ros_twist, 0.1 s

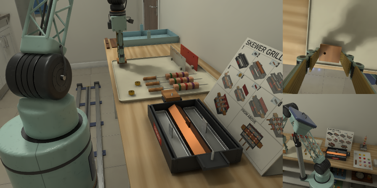R 343 635 61, 0 0 -100, -3 -100 0, 69. Base. Camera 205 -698 482, 17 88 -45, 98 -20 -3

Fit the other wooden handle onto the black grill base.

twist: {linear: {x: 0.157, y: -0.141, z: 0.105}, angular: {x: 0.00, y: 0.00, z: 0.00}}
gripper: {position: 0.059}
cmd_vel: {linear: {x: 0.000, y: 0.000}, angular: {z: 0.00}}
